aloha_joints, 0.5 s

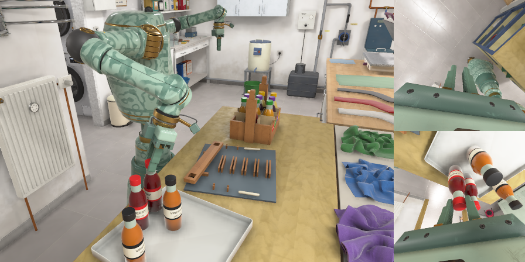R joints 79 122 -98 103 -133 104 -68, 73 -668 1035, -36 -12 -93, 31 -95 0, 28. L joints 88 78 -71 94 137 -130 64, 414 493 1161, 0 0 -100, 3 -100 0, 16. Torso joints 419. Base. Camera 166 -1339 1440, 5 91 -42, 100 -6 -2
[1.536, 1.359, -1.234, 1.636, 2.391, -2.277, 1.125, 0.15, 1.373, 2.130, -1.702, 1.792, -2.315, 1.817, -1.193, 0.26, 0.419, 0.000, 0.000, 0.000]

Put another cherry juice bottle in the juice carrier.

[1.534, 1.360, -1.234, 1.635, 2.388, -2.273, 1.121, 0.15, 1.269, 2.035, -1.438, 2.006, -2.372, 2.052, -1.146, 0.00, 0.420, 0.000, 0.000, 0.000]
